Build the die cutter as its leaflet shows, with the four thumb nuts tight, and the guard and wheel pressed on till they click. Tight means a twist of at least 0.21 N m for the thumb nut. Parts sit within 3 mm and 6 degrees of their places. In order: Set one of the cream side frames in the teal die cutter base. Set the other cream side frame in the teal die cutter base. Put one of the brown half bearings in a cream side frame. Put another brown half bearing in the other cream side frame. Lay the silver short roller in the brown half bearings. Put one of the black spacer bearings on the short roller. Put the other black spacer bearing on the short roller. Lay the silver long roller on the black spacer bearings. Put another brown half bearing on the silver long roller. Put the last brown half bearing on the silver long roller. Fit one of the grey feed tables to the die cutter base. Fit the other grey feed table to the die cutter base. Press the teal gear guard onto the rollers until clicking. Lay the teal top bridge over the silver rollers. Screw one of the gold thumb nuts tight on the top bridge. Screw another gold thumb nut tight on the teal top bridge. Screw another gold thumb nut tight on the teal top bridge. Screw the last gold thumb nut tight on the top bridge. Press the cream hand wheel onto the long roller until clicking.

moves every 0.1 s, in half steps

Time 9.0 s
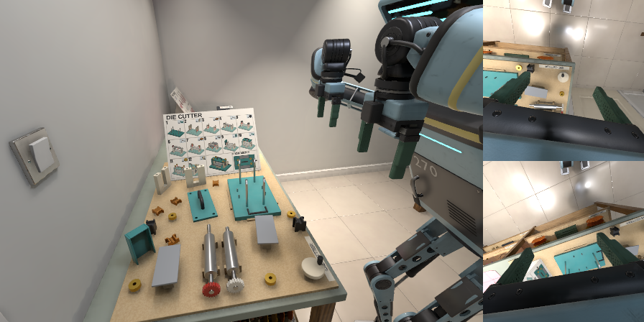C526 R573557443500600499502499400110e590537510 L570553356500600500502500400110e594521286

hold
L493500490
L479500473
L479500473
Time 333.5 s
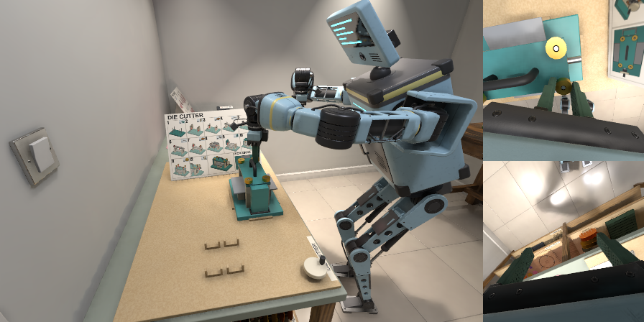C526 R575583545500600499489499401110e600560610 L513598456499600500523500597026e563547395

L499500498500502500514
L499500498500502500512
hold
hold
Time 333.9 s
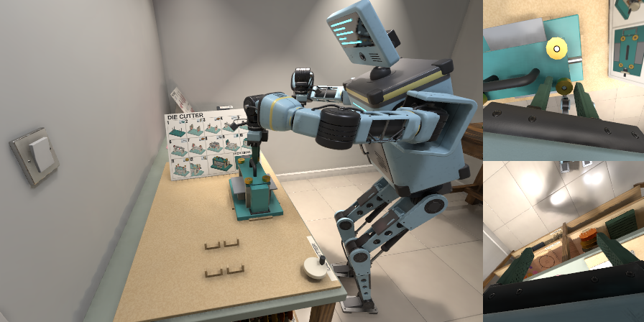C526 R575583545500600499489499401110e600560610 L513598455499600500524500597038e563547395

L500494500
L502466499
L503436495499496498540e503464503
L511422476500480492540e508458493
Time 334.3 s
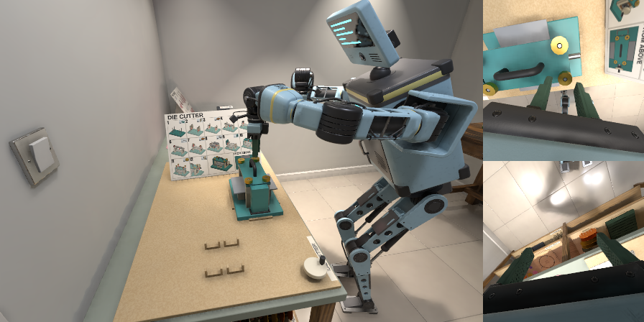C526 R574583545500600499489499401110e600560610 L514588454501600500521500598046e563543395

L523426451499460484540e512468479
L531450430499442477529e519480461
L536480420501434475500
L537494417504432474500
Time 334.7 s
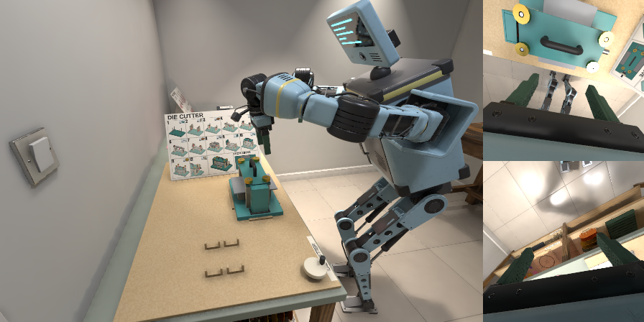C526 R574583545500600499489499401110e600560610 L521579439517598505476499597082e568539387

L538498419509430474500
L537498422513430475500
L535498422516430476500e557516420
L532498421519430480500e567514419
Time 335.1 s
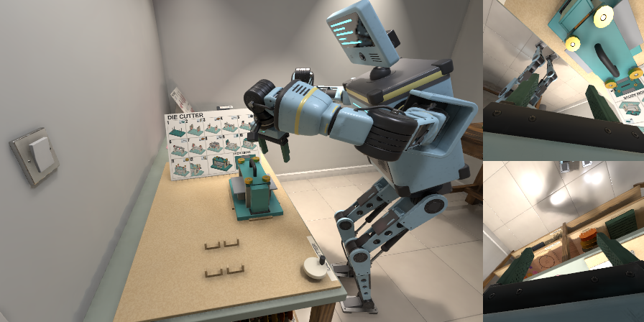C526 R574583545500600499489499401110e600560610 L528578421526593528429499570082e578543369

L530498422521430481500e576520420
L528498422524432484500e585522424
L526498423526432488500
L526496421525430492500
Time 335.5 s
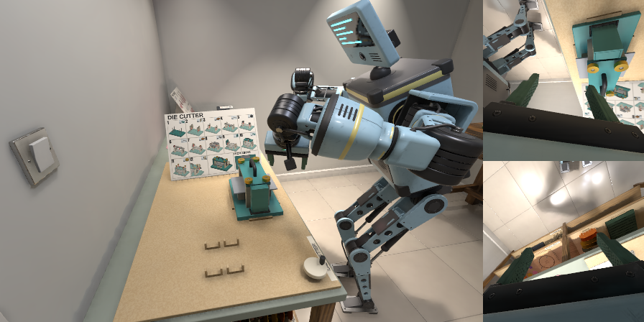C526 R574583545500600499489499401110e600560610 L535578404513582555403499523082e598548352

L523496420526430496500
L521494418527430500500
L520496416528430502500
L518494415525432507500
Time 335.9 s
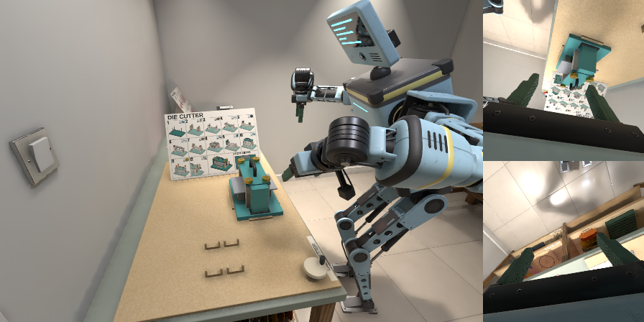C526 R574583545500600499489499401110e600560610 L539577385477569569405500469082e625553341

L517496413524432511500e627518484
L518496411523430514500e627522497
L519498406522430516500e621522507
L518508409519430519500e616516517
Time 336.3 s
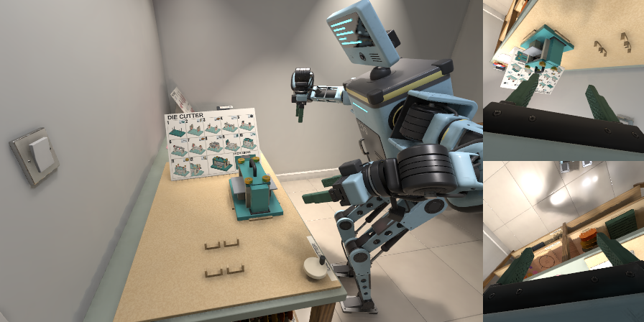C526 R575583545500600499489499401110e600560610 L543576367441555559429500429082e652557340

L515524414515432522500e608518523
L512542429511436522500e585516524
L505552448508440520500e561508521
L502572466505456517500e533506513
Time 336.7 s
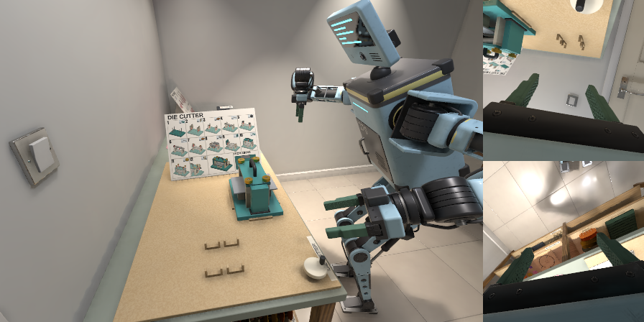C526 R575583545500600499489499401110e600560610 L545587351410537523476500403082e671560345

Re501502502 L504598484503478510500e511534507
L502600493
L499586498
L499556503
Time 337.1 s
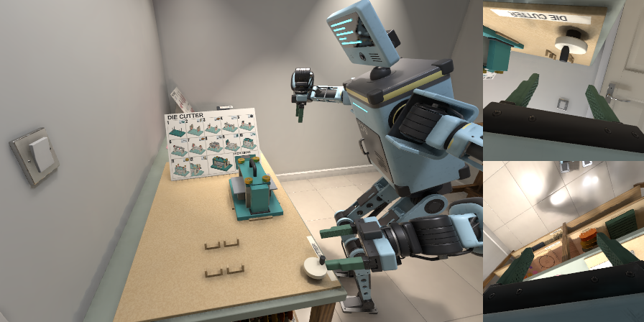C526 R574583544500600499489499401110e600560610 L545606349407534518482501402082e672570347

L501524502
hold
L500500500
hold
